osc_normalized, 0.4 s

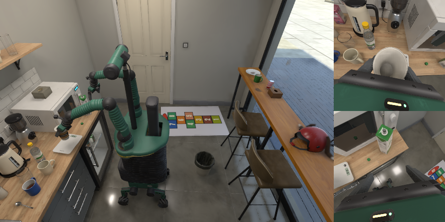R 450 -250 1217, 29 -23 -93, -32 -94 13, 110. L 567 188 1162, 62 -13 -77, -21 -98 0, 79. Base. Camera -323 1136 2176, 4 -78 -63, -100 -6 0

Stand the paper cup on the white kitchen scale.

[0.233, -0.014, -0.288, -0.160, -0.296, -0.258, -1.00, 0.263, -0.234, -0.349, 0.001, -0.003, -0.191, -0.40, 0.000, 0.000, 0.000]
